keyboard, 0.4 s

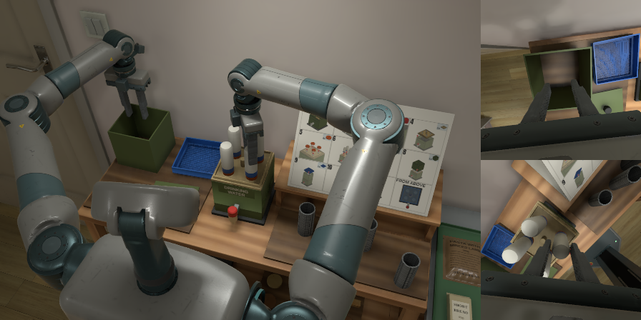R -10 920 903, 1 100 0, 22 0 -98, 44. L -378 977 1161, 0 100 0, 96 0 -29, 46. Base. Camera 1175, -3 72 69, 100 4 0

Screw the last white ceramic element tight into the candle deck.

R> w1 q34 x11
